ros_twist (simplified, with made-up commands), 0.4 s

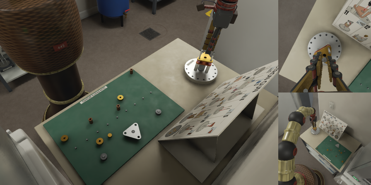R 657 429 145, -1 0 -100, 56 -83 0, 12. Base. Camera 935 -236 666, -45 44 -78, 68 73 2

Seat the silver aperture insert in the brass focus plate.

twist: {linear: {x: 0.001, y: 0.000, z: -0.058}, angular: {x: 0.00, y: 0.00, z: 0.00}}
gripper: {position: 0.000}
cmd_vel: {linear: {x: 0.000, y: 0.000}, angular: {z: 0.000}}
